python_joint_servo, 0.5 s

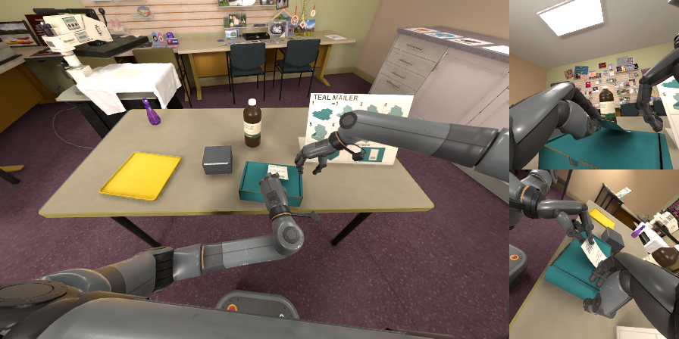R joints 78 68 -84 97 125 -50 -52, 566 -154 825, -5 1 -100, 13 99 0, 32, tips 17 23 123, 26 71 124, 6 71 125, -15 72 121. L joints 22 15 -71 92 -68 -92 125, 515 -30 835, 88 -4 -47, -41 -55 -73, 0, tips 16 -40 123, 24 -49 125, 6 -44 64, -13 -42 57. Torso joints 557. Base. Head 6 49. Camera 128 7 1309, 66 6 -75, 10 -100 0
right.servo_j([1.353, 1.188, -1.470, 1.701, 2.189, -0.872, -0.913])
right.gripper.move(0.032)
right.move_thumb(0.017, 0.023, 0.123)
right.move_index(0.026, 0.071, 0.124)
right.move_middle(0.006, 0.071, 0.125)
right.move_ring(-0.015, 0.072, 0.121)
left.servo_j([0.383, 0.253, -1.235, 1.611, -1.191, -1.605, 2.180])
left.gripper.move(0.000)
left.move_thumb(0.016, -0.040, 0.123)
left.move_index(0.024, -0.049, 0.125)
left.move_middle(0.006, -0.044, 0.064)
left.move_ring(-0.013, -0.042, 0.057)
torso.move(0.557)
base.move(0.000, 0.000, 0.000)
head.move(0.097, 0.850)

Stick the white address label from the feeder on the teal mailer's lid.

right.move_thumb(0.017, 0.023, 0.124)
right.move_ring(-0.015, 0.071, 0.121)
left.servo_j([0.361, 0.250, -1.254, 1.574, -1.210, -1.606, 2.224])
left.move_thumb(0.018, -0.047, 0.121)
left.move_index(0.024, -0.045, 0.123)
left.move_middle(0.006, -0.045, 0.065)
left.move_ring(-0.013, -0.041, 0.058)
head.move(0.095, 0.849)
